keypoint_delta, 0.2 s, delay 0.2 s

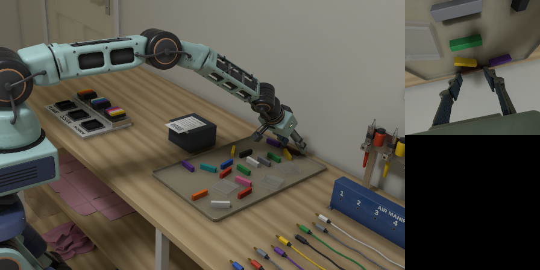R 336 734 1422, 49 74 46, -70 0 72, 60. Base. Camera 1533, 3 45 89, 100 -6 0

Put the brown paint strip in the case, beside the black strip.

R500500500490500510510500490
